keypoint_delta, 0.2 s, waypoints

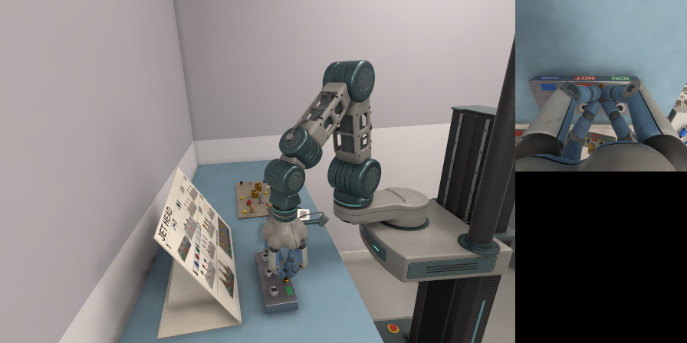R 41 500 597, -2 100 2, -61 1 -79, 8, tips 0 -13 158, 14 0 158, 0 15 158, -13 0 157. Base. Camera 568, -2 35 94, 100 6 0

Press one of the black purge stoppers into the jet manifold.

R501506501494500493504500506t500508496i488501494m501487493r509501495 B500500501
